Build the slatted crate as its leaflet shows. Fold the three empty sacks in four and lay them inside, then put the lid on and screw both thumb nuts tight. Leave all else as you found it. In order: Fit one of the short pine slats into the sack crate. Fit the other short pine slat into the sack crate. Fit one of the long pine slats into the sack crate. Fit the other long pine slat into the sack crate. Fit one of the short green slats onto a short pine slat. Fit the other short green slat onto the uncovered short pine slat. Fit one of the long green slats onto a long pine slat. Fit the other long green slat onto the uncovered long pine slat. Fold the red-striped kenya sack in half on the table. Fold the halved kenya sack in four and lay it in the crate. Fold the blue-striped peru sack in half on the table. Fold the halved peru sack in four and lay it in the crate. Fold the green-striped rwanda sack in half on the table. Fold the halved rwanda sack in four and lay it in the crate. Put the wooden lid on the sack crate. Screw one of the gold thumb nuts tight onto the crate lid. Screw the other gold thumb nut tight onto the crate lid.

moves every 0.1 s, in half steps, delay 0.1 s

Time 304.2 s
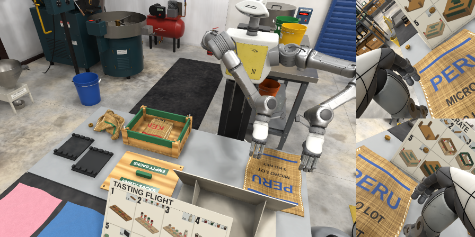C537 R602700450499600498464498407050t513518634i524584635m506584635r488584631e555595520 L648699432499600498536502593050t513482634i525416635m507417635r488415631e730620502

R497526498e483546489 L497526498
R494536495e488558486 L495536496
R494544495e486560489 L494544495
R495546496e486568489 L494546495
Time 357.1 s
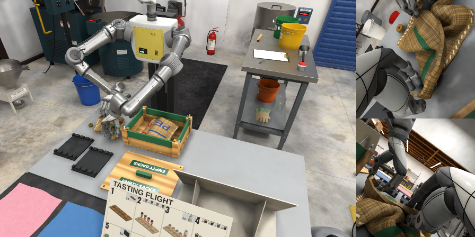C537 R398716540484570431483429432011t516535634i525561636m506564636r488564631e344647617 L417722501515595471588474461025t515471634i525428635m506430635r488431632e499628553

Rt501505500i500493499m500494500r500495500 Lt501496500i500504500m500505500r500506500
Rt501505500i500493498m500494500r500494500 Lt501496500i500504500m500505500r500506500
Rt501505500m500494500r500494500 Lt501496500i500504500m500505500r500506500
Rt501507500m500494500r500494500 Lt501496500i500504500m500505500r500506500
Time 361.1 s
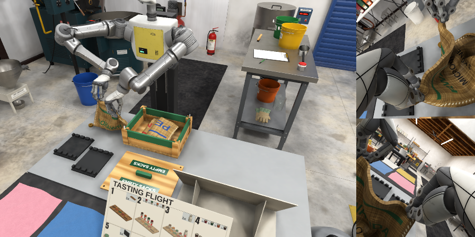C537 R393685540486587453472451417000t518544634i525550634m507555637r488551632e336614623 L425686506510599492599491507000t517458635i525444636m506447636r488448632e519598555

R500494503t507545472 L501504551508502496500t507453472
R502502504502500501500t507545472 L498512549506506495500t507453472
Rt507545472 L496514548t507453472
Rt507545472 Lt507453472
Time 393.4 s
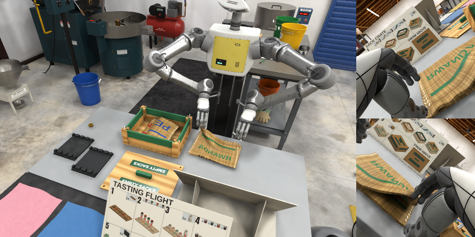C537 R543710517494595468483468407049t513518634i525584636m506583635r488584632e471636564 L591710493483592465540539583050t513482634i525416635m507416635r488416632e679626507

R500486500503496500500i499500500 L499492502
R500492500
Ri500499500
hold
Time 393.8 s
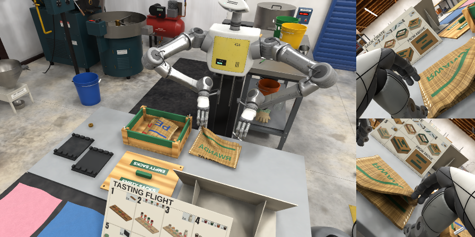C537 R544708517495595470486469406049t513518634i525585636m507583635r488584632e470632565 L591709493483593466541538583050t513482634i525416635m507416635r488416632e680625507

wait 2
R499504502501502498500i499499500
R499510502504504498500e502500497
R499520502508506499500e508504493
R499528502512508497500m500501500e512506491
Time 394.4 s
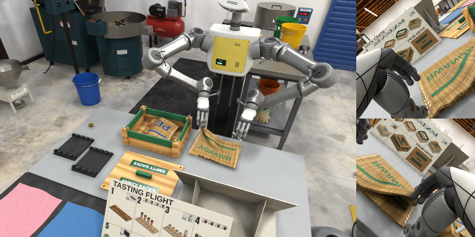C537 R543710517495596472484472406049t513518634i525584636m507583635r488584632e470632565 L591709493483593466541538583050t513482634i525416635m507416635r488416632e680625507

R499532502515510497500
R499534502515510497500
R500532500515510497500
R499532502512510497500
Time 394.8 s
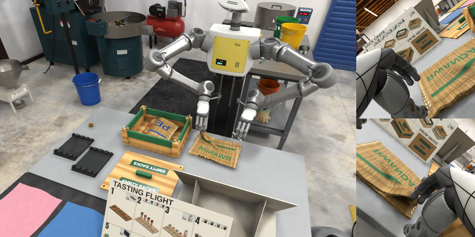C537 R543717517496598483476482404049t513518634i525584636m506583635r488584632e472634563 L591709493483593466541538583050t513482634i525416635m507416635r488416632e680625507

R499524502510508497500i499498499
R499514502507504498500
R499506502503502500500
Ri500499500
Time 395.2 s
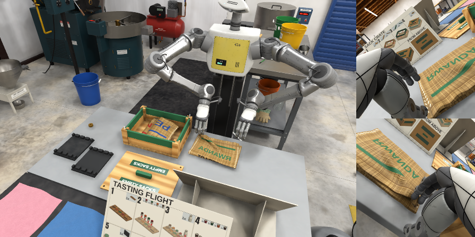C537 R543722517497599490472490405049t513518634i525583635m506583635r488584632e473637563 L591709493483593466541538583050t513482634i525416635m507416635r488416632e680625507

Rm500502501
hold
R500498503
Rm501501500
hold
Rm500516500r500517500
Rm500519501r500519500
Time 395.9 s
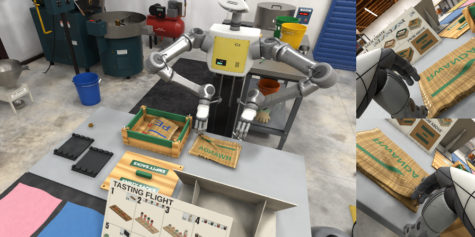C537 R543722517497599490471489405049t513518634i525583635m507584636r488585632e473637563 L591709493483593466541538583050t513482634i525416635m507416635r488416632e680625507

Rm500519500r500519499
Rm500512499r500512499
hold
hold
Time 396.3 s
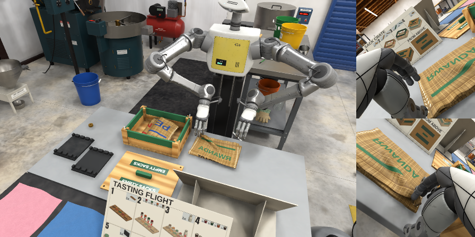C537 R543722517497599490471489405060t513518634i525583635m507607636r488608631e473637563 L591709493483593466541538583050t513482634i525416635m507416635r488416632e680625507

hold
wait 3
R499494502500498500500
R500488503
R502480501497496500500e500480497
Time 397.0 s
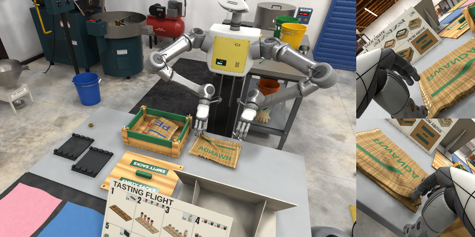C537 R543722517497599490472489405061t513518634i525583635m507609635r488609631e473637563 L591709493483593466541538583050t513482634i525416635m507416635r488416632e680625507

R503474502497494500500
R503470502497492500500
R502470501496494502500
R502476501496496502500
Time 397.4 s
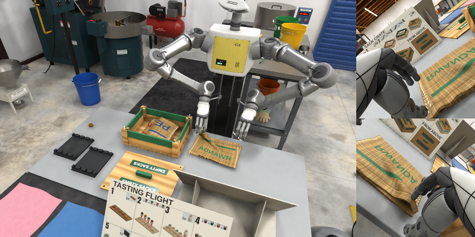C537 R544716517497599488476487404061t513518634i525583635m507609635r488609631e472633563 L591709493483593466541538583050t513482634i525416635m507416635r488416632e680625507

R502486501
R499494502500498500500
R499496502
hold
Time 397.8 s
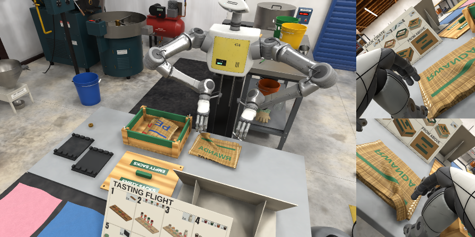C537 R544714517497599487478486403061t513518634i525583635m507609635r488610631e472631563 L591709493483593466541538583050t513482634i525416635m507416635r488416632e680625507

hold
R500498497500496500500i500501500m500498500r500498500 L499498502501506498500
R500496490500490500500m500495500r500494500 L496496502502512497500
R502490478500482500500m500491500r500491500 L493494502505518496500e518488509
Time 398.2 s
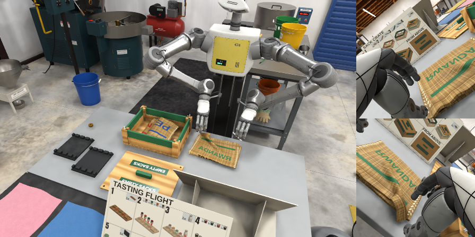C537 R544714516497599487480486403061t513518634i525583635m507608635r488608631e471631563 L591709493483593467544537582050t513482634i525416635m507416635r488416632e681624507

R502486468501476498500m500490500r500490500 L489492501506524495500e526490512
R501486463503472500500m500489500r500489500 L486490502506530492500
R501486460503468500500m500489500r500489500e494464508 L487490500507532491500
R500484457500468500500m500489500r500489500e494466505 L486490502507532491500
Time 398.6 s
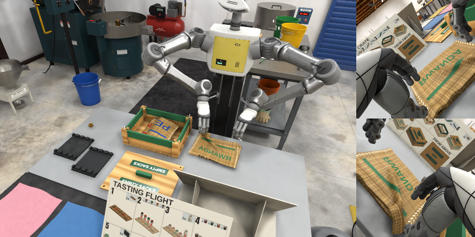C537 R545711509499599488498488401055t513518634i525584635m507595635r488595631e470626565 L589708493482595474560531574050t513482634i525416635m507416635r488416632e685621509

R499482459501468498500t500499500m500501500r500495500 L486490502508532493500
R501482460503468500500t500510499i500494500m500500499r500495500 L484490501508532493500
R502484458503468500500t500499500i500500501m500498500r500499500 L484490501507532491500
R500484457500468500500t500498500i500501500r500497500 L484490501507532491500
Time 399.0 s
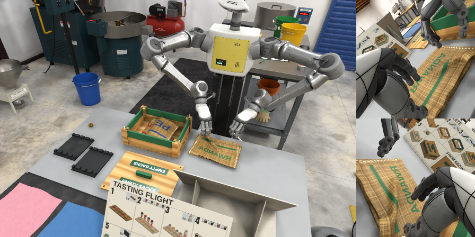C537 R545708500501599490522490403047t514522634i525581635m507591635r488586631e469618565 L586706493483597483577523559050t513482634i525416635m507416635r488416632e686614510

R500484457501468498500i500503500m500496500 L484490501507532491500
R502484458501468498500m500496500 L484490501509532492500
R502486461501468498500 L483490502508532493500
R504490462502468501500 L483494502506532492500
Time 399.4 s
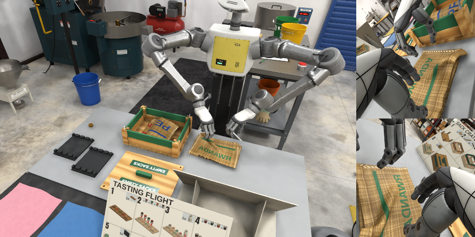C537 R545706490504600492544491411050t513518634i525583635m507585635r488585631e471613564 L582705493487599492590515540050t513482634i525416635m507416635r488416632e683608510

R507496462502470501500 L483496502503534492500
R510502465502470501500 L480502502502534494500
R513506467502468501500 L479506504501534496500
R513508467500468503500 L478508506501532496500
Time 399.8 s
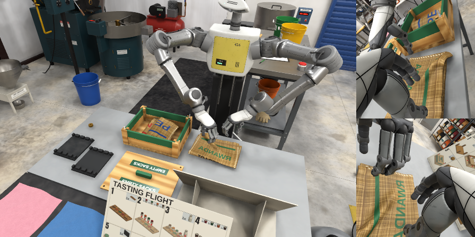C537 R547706482504600495563493423049t513518634i525583635m507584635r488584631e479608559 L579705494491600498598509517050t513482634i525416635m507416635r488416632e678605508

R513508467502470504500 L478510506501532496500
R513508467502470504500 L476510504499532494500e461518485
R513508467502468501500 L476508504499534494500
R512510469502468501500e563528465 L476508504499534494500
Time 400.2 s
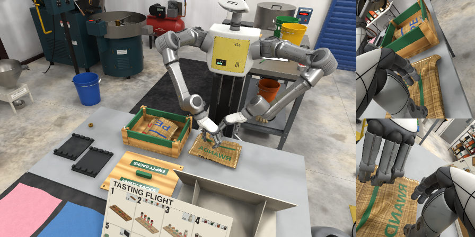C537 R550708475503600497580496440050t513518634i525583635m507584635r488584631e492605551 L574708494494600499600506492050t513482634i525416635m507416635r488416632e671607505

R513510470503470502500e558536471 L476510504501532496500
R514514473502474504500e550548475 L478514506500530497500
R513518480500478503500e537554481 L481518505500526497500
R511524489500486500500e523558487 L482524507500516497500
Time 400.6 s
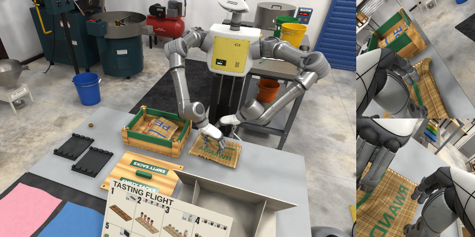C537 R553711468501600499591498458050t513518634i525583635m507584635r488584631e503611545 L570711495497600500595503470050t513482634i525416635m507416635r488416632e663610503

R509526495500492500500e515556491 L484526505498510499500
R506522499e506548495 L488522506
R504512501e501532498 L494514505500502500500
R502506504 L496506505
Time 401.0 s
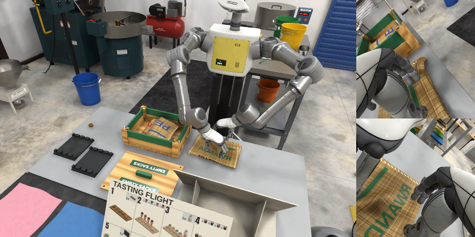C537 R554716466501600500593499463050t513518634i525583635m507584635r488584631e506620544 L567716496498600500593502463050t513482634i525416635m507416635r488416632e658615502

hold
hold
hold
R500500503 L500502503
R500504503 L500504503
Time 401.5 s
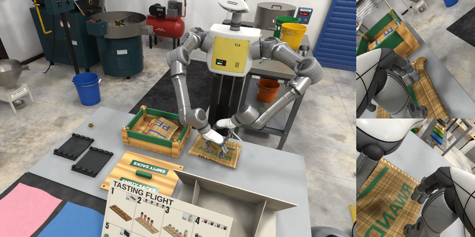C537 R555717466501600499593499463050t513518634i525583635m507584635r488584631e505621544 L567716496498600501593502463050t513482634i525416635m507416635r488416632e657616502

R500508503e500528500 L499508502e494508498
R498512503e497534500 L499512502e494516498
R498516503e501536498 L500516503
R499518504e503534500 L500518503
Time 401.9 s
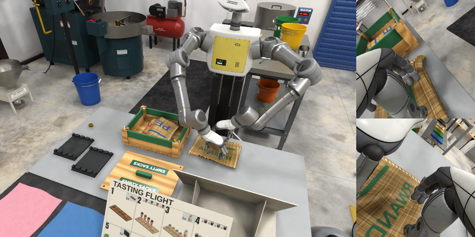C537 R555719466501600499593499463050t513518634i525583635m507584635r488584631e505624544 L567719496498600501593502463050t513482634i525416635m507416635r488416632e657617501

R500516503e504532501 L499516502
R499516504e503536500 L500518503
R498516503e504534501 L500518503
R498516503e508528499 L500514503
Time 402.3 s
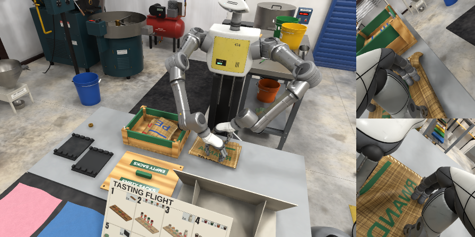C537 R555723466501600500593499463050t513518634i525583635m507584635r488584631e504630544 L567723496498600501593502463050t513482634i525416635m507416635r488416632e657621501

R500510503e511518499 L498508503
L500506503
R499504504 L500504503
hold
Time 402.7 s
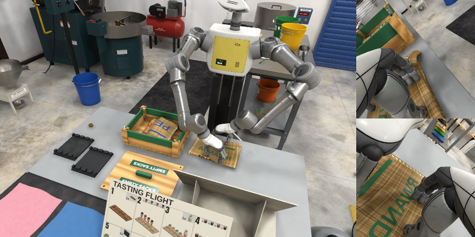C537 R555725466501600499593498463049t513518634i525583635m507583635r488584631e505632544 L567725496498600500593502463050t513482634i525417635m507416635r488416632e656623501

Rt500501500
Ri500501500
Ri500499500m500499500r500499500 Lt500498500i500501500m500501500r500502500
Rt501504500i500495500m500496500r500495500 Lt501495500i500504500m500505500r500505500
Lr500506500
Rt501504500m500496500r500495500 Li500504500m500504500r500506500
Rt501504500i500495500m500496500r500495500 Lt501496500i500504500m500504500r500506500
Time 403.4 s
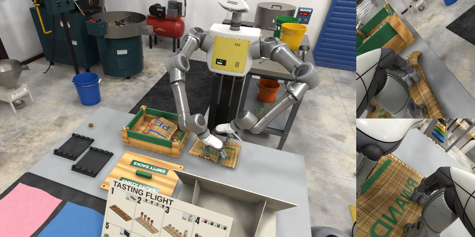C537 R555725466501600499593498463044t514520634i525579635m507580635r488580631e505632544 L567725496498600500593502463043t514479634i525420635m506421635r488421632e656623501

Rm500496500r500495500 Lt501496500i500504500m500504500r500506500
Rt501504500i500495500m500496500r500495500 Lt501496500i500504500m500504500r500506500
Rt501504500i500495500m500496500r500495500 Lt501496500i500504500m500504500r500506500
Rt501504500i500495500m500496500r500495500 Lt501495500i500504500m500504500r500506500
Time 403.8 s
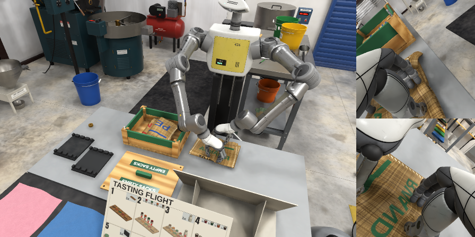C537 R555725466501600499593498463037t514522634i525575635m507576635r488574631e505632544 L567725496498600500593502463036t514476634i525424635m506424635r488428632e656623501

Rt501504500i500495500m500496501r500495500 Li500504500m500504500r500506500
Rt501504500i500495500m500496501r500495500 Lt501495500i500504500m500504500r500506500
Rt501504500i500495500m500496500r500495500 Lt501495500i500504500m500504500r500506499
Rt501505500i500494500m500495500r500495500 Lt501495500i500504500m500504500r500506499
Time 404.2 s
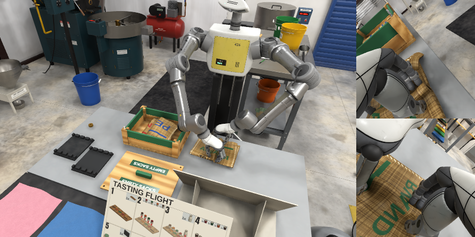C537 R555725466501600499593498463028t514526634i525569636m507571635r488568631e505632544 L567725496498600500593502463027t515472634i525429635m506429635r488436632e656623501

Rt501505500i500494500m500495500r500495500 Lt501495500i500504500m500504500r500506500
Rt501505500i500494500m500495500r500495500 Lt501494500i500504500m500504500r500505500
Rt501505500i500494499m500495500r500495500 Lt501494500i500505500m500504500r500505500
Rt501506500i500493499m500495500r500495500 Lt501493500i500505500m500505500r500506499
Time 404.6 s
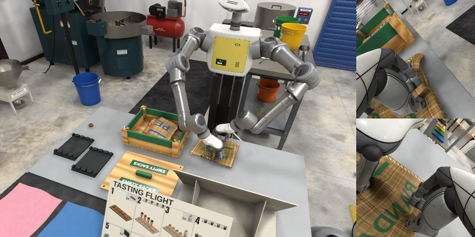C537 R555725466501600499593498463019t515529634i525564636m507566635r488562631e505632544 L567725496498600500593502463020t515469635i525433635m506433635r488441632e656623501

Rt501506500i500493500m500495500r500495500 Lt501492499i500505500m500505500r500506499
Rt501507500m500495500r500495500 Lt501492499i500505500m500505500
Rt501507500i499493499m500494500r500494500 Lt501492499i500505500m500505500
Rt501504499i499492498m500494499r500495500 Lt501497500i500506500m500506500
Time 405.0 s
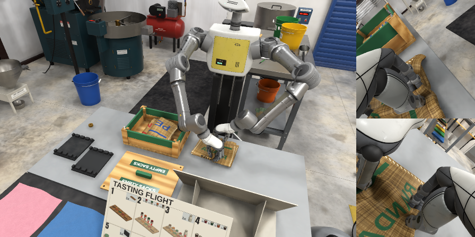C537 R555725466501600499593498463011t515532635i525558637m507560636r488556632e505632544 L567725496498600500593502463011t516465635i525439636m507438636r488446632e656623501

Rm500493499 Lt501497499i500507499m500506499
Rm500493499 Li500508499m500502499
Rt501506499i499498499m499498499 Lt501493499m500503499r500502500
Rt503524494i497489496m499494497 Lt503476493i497511496m499507497
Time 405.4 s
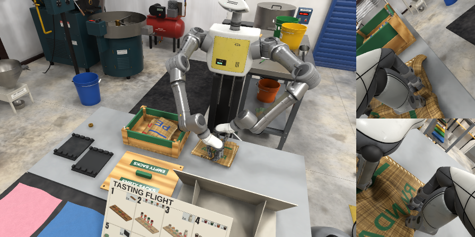C537 R555725466501600499593498463008t515531635i525554636m507556636r488552632e505632544 L567725496498600500593502463009t516467635i526443636m507440636r488447631e656623501

Rt505540484i495480491m499490494 Lt505460483i495519490m499513494
Rt508551473i493474486m499485492 Lt508448471i493527485m499517491
Rt507550473i493473485 Lt507450472
Rt507549473 Lt507452472
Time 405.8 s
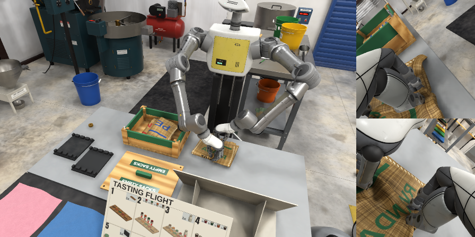C537 R555725466501600499593498463003t516535635i525553635m505555635r488552632e505632544 L567724496498600500593502463004t516462635i525444636m509441636r488448632e656623501

Rt507548474i492473485m502486492 Lt507452472
Rt507548474 Lt507452472i493528485
Rt507549474m502485492 Lt507452472
Rt507549474 Lt507452472m495517491
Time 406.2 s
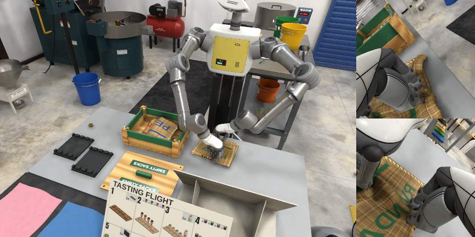C537 R555725466501600499593498463002t516536634i525553635m504555635r488552632e505632544 L567724496498600500593502463003t517461635i525444636m510441636r488448632e656623501

Rt507549474 Lt507452472
Rt507549473m498483491 Lt507452472
Rt507549473 Lt507451472
R499502504t507549473 L500502503t507451472
R498498503500498500500t507549473 L500496503t507452472
R499488502500496500500t507549473 L500486503500498500500t507451472
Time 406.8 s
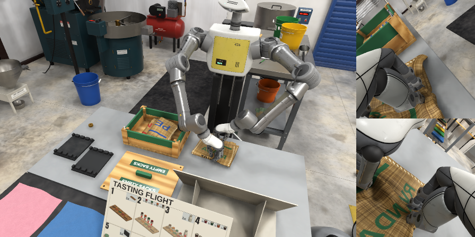C537 R555725466501600499593498463002t516536635i526553635m508555636r488552632e505631544 L567724496498600500593502463003t517461635i525444636m510441636r488448632e656623501

R499476502500496500500t507549473 L499476504500496500500t507452472
R500466503500496500500t507549473 L499466504500496500500t507452472
R500460503500494500500t507549473 L498462506500496500500t507452472
R500458503t507549473 L498458506500496500500t507452472
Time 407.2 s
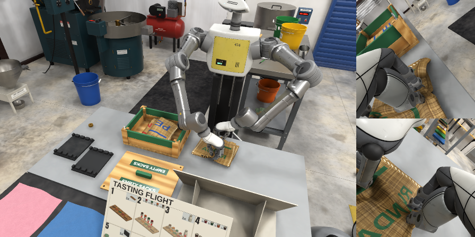C537 R555721466501600499594499465002t516536635i526553635m508555636r488552632e504628544 L566720496498600500594502465003t517461635i526444636m510441636r488448632e657619501

R500454503500496500500t507549473 L496454505501496498500t507452472
R498448503t507549473 L496448505t507452472
R495438504t507549473 L494440505500498500500t507452472
R491432505500498500500t507549473 L492434507t507452472
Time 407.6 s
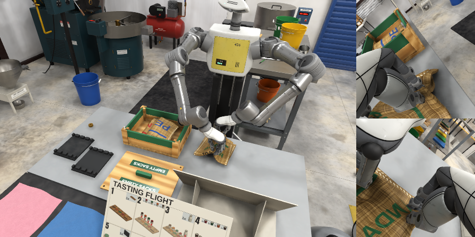C537 R555712466501600499594499467002t516536635i526553635m508555636r488552632e504621544 L566711496498600501595502468003t517461635i526444636m510441636r488448632e658611502

R491428505t507549473 L492430507t507452472
R488428506t507549473 L489430507t507452472
R487432507t507549473 L487434507t507452472
R478436508t507549473 L480438510t507452472
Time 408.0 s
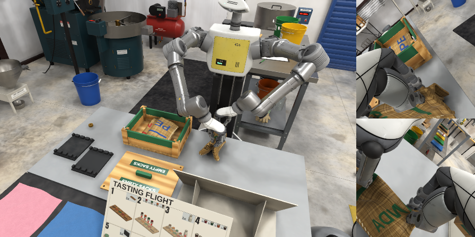C537 R553697467501600499595499468002t516536635i526553635m508555636r488552632e501610546 L564697497498600500595502468003t517461635i526444636m510441636r488448632e658600504

R469440511t507549473 L470440512t507452472
R460442512t507549473 L463444515t507452472
R458446515t507549473 L461448515t507452472
R465454513t507549473e476490514 L466458514t507452472
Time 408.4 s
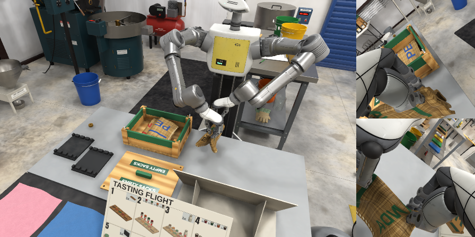C537 R548685468501600499595498468002t516536635i526553635m508555636r488552632e497601550 L559684499498600500595502468003t517461635i526444636m510441636r488448632e654591507

R474468510t507549473e483500509 L477470510t507452472
R485482506t507549473e493504502 L488482506t507452472
R495492504t507549473e502506497 Lt507452472
Rt507549473e504510495 Lt507452472
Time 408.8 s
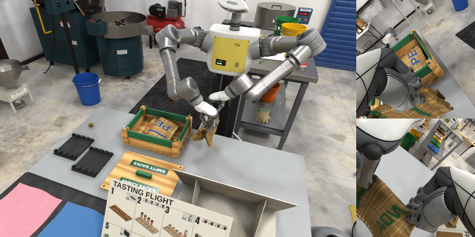C537 R542678470502600499595498468002t516536635i526553635m508555636r488552632e492598553 L553678500498600500595502468003t517461635i526444636m510441636r488448632e650586508

Rt507549473 Lt507452472
Rt507549473 Lt507452472
Rt507549473 Lt507452472
Rt507549473 Lt507452472
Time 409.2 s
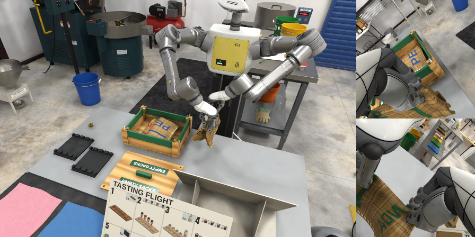C537 R542678470501600500595498468002t516536635i526553635m508555636r488552632e492598553 L553678500498600500595502468003t517461635i526444636m510441636r488448632e650586508

Rt507549473 Lt507452472
Rt507549473 Lt507452472
Rt507549473 Lt507452472
Rt507549473 Lt507452472
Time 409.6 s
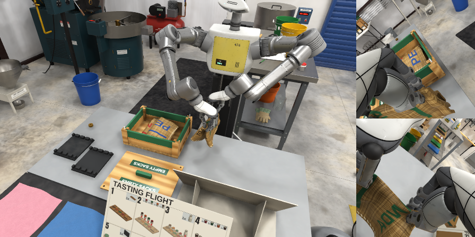C537 R542678470501600500595498468002t516536635i526553635m508555636r488552632e492598553 L553678500498600500595502468003t517461635i526444636m510441636r488448632e650586508

Rt507549473 Lt507452472
Rt507549473 Lt507452472
Rt507549473 Lt507452472
Rt507549473 Lt507452472
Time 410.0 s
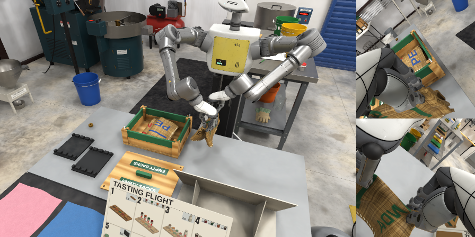C537 R542678470501600500595498468002t516536635i526553636m508555636r488552632e492598553 L553678500498600500595502468003t517461635i526444636m510441636r488448632e650586508

Rt507549473 Lt507452472
Rt507549473 Lt507452472
Rt507549473 Lt507452472
Rt507549473 Lt507452472
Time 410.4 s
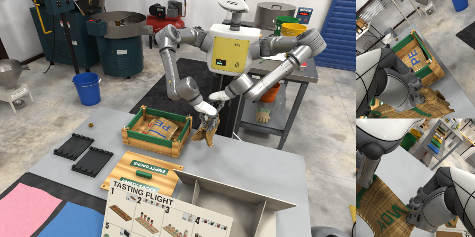C537 R542678470501600500595498468002t516536635i526553636m508555636r488552632e492598553 L553678500498600500595502468003t517461635i526444636m510441636r488448632e650586508

Rt507549473 Lt507452472
Rt507549473 Lt507452472
Rt507549473 Lt507452472
R502498504t507549473 L502498504t507452472
R506498505t507549473 L505498506t507452472 B502498500
R509498505t507549473 L509498507t507452472 B503497500
R511498506t507549473 L512498507t507452472 B504495500
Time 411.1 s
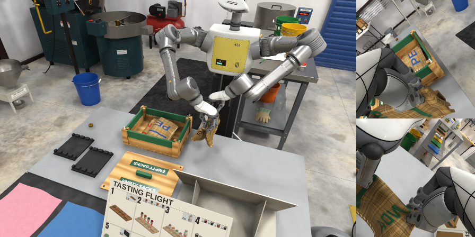C537 R542678470501600500595499468002t516536635i526553636m508555636r488552632e492597553 L553678501498600500595502468003t517461635i526444636m510441636r488448632e651586508

R514498508t507549473 L515498509t507452472 B505494499
R517496511t507549473 L519498512t507452472 B507493499
R520498513t507549473 L520498513t507452472 B508492500
R523498513t507549473 L524500511t507452472 B509491500
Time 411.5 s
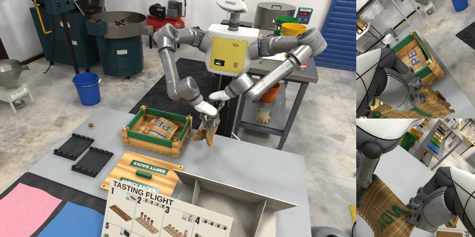C537 R542678470501600500595499467002t516536635i526553636m508555636r488552632e489596552 L553678501498600500595502468003t517461635i526444636m510441636r488448632e650585507

R526498512t507549473 L526498512t507452472 B509490500
R527498514t507549473 L528498516t507452472 B510490499
R531498516t507549473 L529498518t507452472 B510489499
R531496516t507549473 L531498516t507452472 B511488499
